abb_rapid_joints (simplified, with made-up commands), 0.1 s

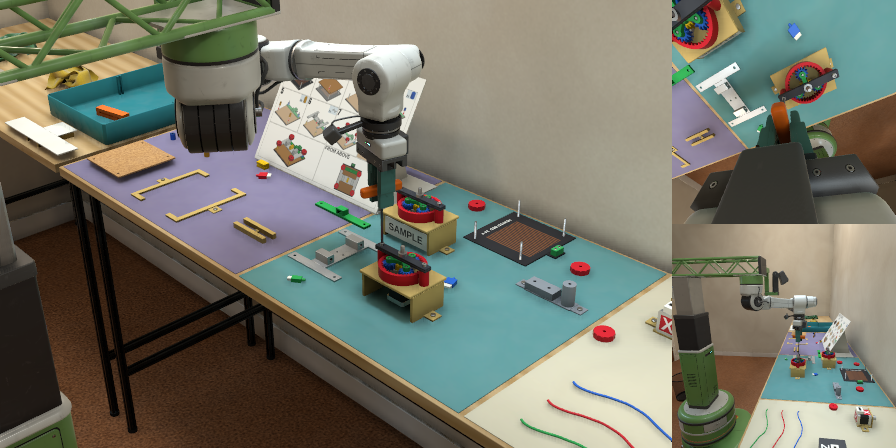R joints -53 83 86 132 -87 -98 -63, 622 -54 192, 0 0 -100, -26 -97 0, 20. Torso joints 447. Base. Camera -407 -1126 934, 57 67 -47, 75 -66 -3
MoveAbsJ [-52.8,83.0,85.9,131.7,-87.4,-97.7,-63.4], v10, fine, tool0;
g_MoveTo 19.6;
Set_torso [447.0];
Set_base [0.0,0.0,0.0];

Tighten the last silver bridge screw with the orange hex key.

MoveAbsJ [-52.7,83.4,86.5,131.6,-87.3,-97.2,-35.9], v30, fine, tool0;
g_MoveTo 0.0;
